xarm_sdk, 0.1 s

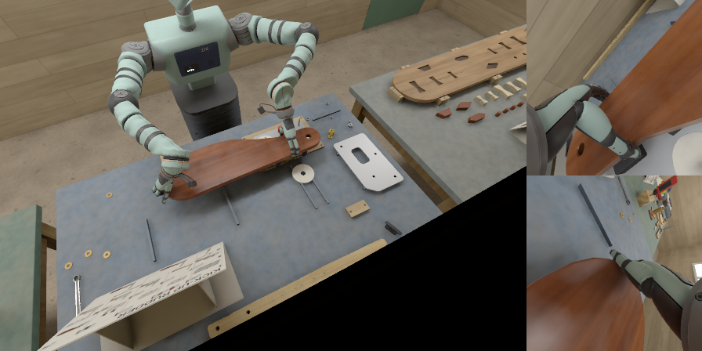R 615 -275 73, -29 17 -94, 1 -98 -18, 0, tips 56 79 67, 20 67 88, 4 71 94. L 634 177 92, 0 0 -100, -100 -1 0, 81, tips 13 10 102, 17 -96 99, 3 -97 99. Base. Camera 1145 -136 845, -48 19 -85, 41 91 -3
right.set_servo_cartesian([615.2, -275.0, 72.7, -169.1, 16.5, 3.7])
right.set_gripper_position(0)
right.move_thumb(56.3, 79.4, 67.4)
right.move_index(19.7, 67.5, 88.5)
right.move_middle(3.7, 71.0, 93.9)
left.set_servo_cartesian([633.6, 177.4, 91.7, 179.8, 0.0, -89.6])
left.set_gripper_position(850)
left.move_thumb(12.8, 10.3, 102.3)
left.move_index(17.0, -96.4, 98.6)
left.move_middle(3.2, -96.7, 99.5)
base.move(0.0, 0.0, 0.0)

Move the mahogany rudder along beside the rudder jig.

right.set_servo_cartesian([615.3, -274.9, 74.1, -169.4, 16.5, 3.8])
right.move_thumb(54.3, 79.4, 67.4)
right.move_index(18.7, 65.4, 87.4)
right.move_middle(3.7, 70.5, 93.8)
left.set_servo_cartesian([634.3, 176.1, 94.1, 179.8, 0.0, -89.5])
left.set_gripper_position(841)
left.move_thumb(15.6, -12.4, 105.2)
left.move_index(17.4, -80.8, 103.2)
left.move_middle(3.3, -90.4, 100.6)
base.move(-0.1, 0.1, 0.0)
